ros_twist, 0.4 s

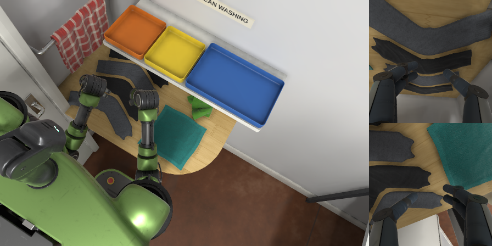R 465 71 137, 1 0 -100, -38 -92 0, 50, tips 0 -34 145, 12 33 147, -12 33 147. L 445 286 137, 31 1 -95, -2 100 0, 50, tips 0 34 145, 12 -33 147, -12 -33 147. Base. Camera 67 -257 1284, 36 9 -93, 50 -86 11

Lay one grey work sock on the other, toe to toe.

right_twist: {linear: {x: 0.054, y: 0.026, z: -0.075}, angular: {x: 0.05, y: -0.11, z: -0.05}}
right_gripper: {position: 0.050}
right_thumb: {thumb_x: 0.000, thumb_y: 0.000, thumb_z: 0.000}
right_index: {index_x: 0.000, index_y: 0.000, index_z: 0.000}
right_middle: {middle_x: 0.000, middle_y: 0.000, middle_z: 0.000}
left_twist: {linear: {x: 0.074, y: 0.069, z: -0.083}, angular: {x: 0.09, y: -0.01, z: 0.16}}
left_gripper: {position: 0.050}
left_thumb: {thumb_x: 0.000, thumb_y: 0.000, thumb_z: 0.000}
left_index: {index_x: 0.000, index_y: 0.000, index_z: 0.000}
left_middle: {middle_x: 0.000, middle_y: 0.000, middle_z: 0.000}
cmd_vel: {linear: {x: 0.000, y: 0.000}, angular: {z: 0.000}}
